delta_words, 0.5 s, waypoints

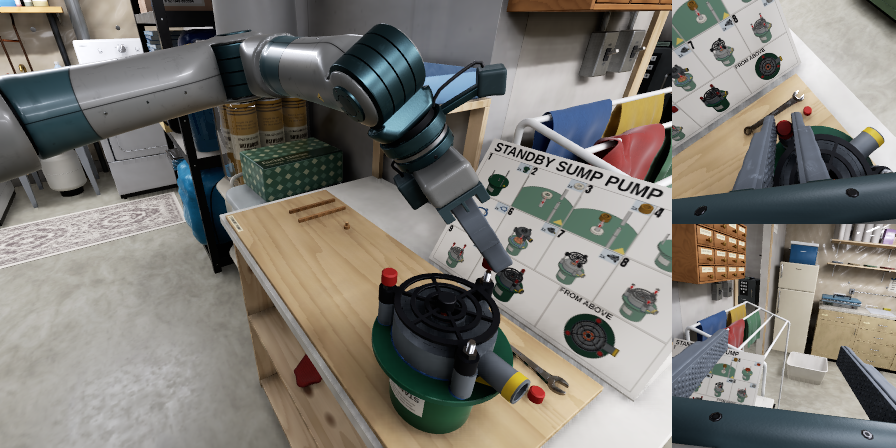R 236 -45 38, 74 7 66, 66 3 -75, 128. L 193 254 362, 60 80 2, 4 0 -100, 19. Base. Camera 491, -1 50 87, 100 1 0

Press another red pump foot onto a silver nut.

R right 0 tipaway 0 L down 7 away 1 tipaway 0 close 19 B500500500
